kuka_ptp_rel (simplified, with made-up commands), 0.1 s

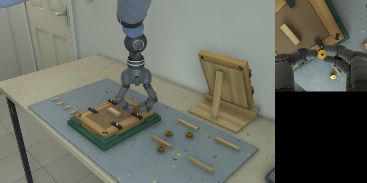R joints 108 35 -128 102 -60 8 -168, 772 -243 85, 0 0 -100, 79 -62 0, 14, tips 0 -19 158, 15 17 160, -15 17 160. Torso joints 718. Base. Camera 154 -921 614, 61 66 -44, 73 -68 -1

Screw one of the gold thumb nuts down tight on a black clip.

PTP_REL {A1 -0.05, A2 -0.16, A3 -0.20, A4 -0.15, A5 0.25, A6 0.03, A7 -0.50}
GRIP(0.1)
